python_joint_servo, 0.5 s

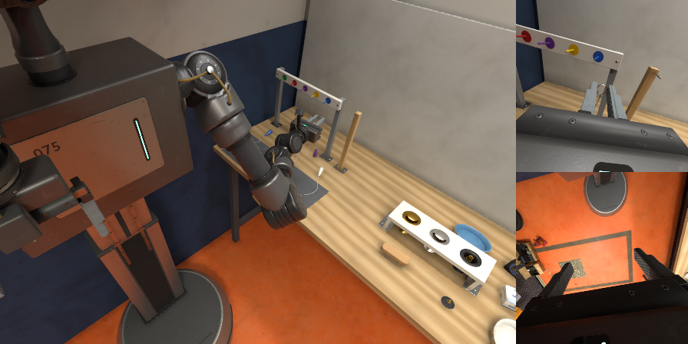R joints 136 23 -78 136 -74 49 -144, 292 -120 558, 0 0 -100, 0 100 0, 110. L joints 43 6 132 113 -38 -21 151, 97 761 256, -13 99 -4, 99 13 0, 19. Torso joints 939. Base. Camera 585 -63 883, -49 50 -71, 69 72 3
right.servo_j([2.368, 0.394, -1.356, 2.369, -1.284, 0.862, -2.518])
right.gripper.move(0.110)
left.servo_j([0.754, 0.105, 2.298, 1.977, -0.662, -0.372, 2.629])
left.gripper.move(0.019)
torso.move(0.939)
base.move(0.000, 0.000, 0.000)

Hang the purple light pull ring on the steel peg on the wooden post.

left.servo_j([0.833, 0.090, 2.194, 2.069, -0.660, -0.494, 2.603])
left.gripper.move(0.016)
base.move(0.000, 0.000, -0.001)
